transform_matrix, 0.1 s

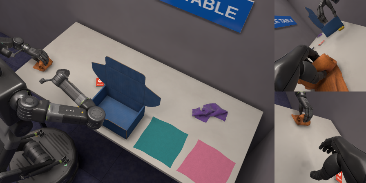R 320 -32 938, 8 11 -99, 58 80 14, 70, tips 15 4 125, 21 89 126, 4 89 125, -13 90 122, -28 91 109. L 358 263 838, 19 -50 -84, -31 79 -54, 17, tips 15 -29 125, 21 -61 125, 5 -62 125, -13 -57 122, -27 -58 109. Base. Camera -155 -1068 2297, 45 39 -81, 69 -72 4
right matrix: -0.811 0.579 0.082 0.320 0.585 0.803 0.111 -0.032 -0.002 0.138 -0.990 0.938; gripper: 0.070; thumb: 0.015 0.004 0.125; index: 0.021 0.089 0.126; middle: 0.004 0.089 0.125; ring: -0.013 0.090 0.122; little: -0.028 0.091 0.109
left matrix: -0.932 -0.306 0.195 0.358 -0.363 0.786 -0.501 0.263 0.000 -0.537 -0.843 0.838; gripper: 0.017; thumb: 0.015 -0.029 0.125; index: 0.021 -0.061 0.125; middle: 0.005 -0.062 0.125; ring: -0.013 -0.057 0.122; little: -0.027 -0.058 0.109
base: 0.000 0.000 0.000

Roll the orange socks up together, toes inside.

right matrix: -0.810 0.581 0.082 0.320 0.587 0.802 0.112 -0.032 -0.001 0.139 -0.990 0.938; index: 0.021 0.090 0.126; little: -0.028 0.092 0.109
left matrix: -0.930 -0.314 0.190 0.357 -0.367 0.796 -0.481 0.265 0.000 -0.517 -0.856 0.839; gripper: 0.018; thumb: 0.015 -0.028 0.124; index: 0.021 -0.065 0.126; middle: 0.004 -0.065 0.126; ring: -0.013 -0.063 0.122; little: -0.028 -0.065 0.109
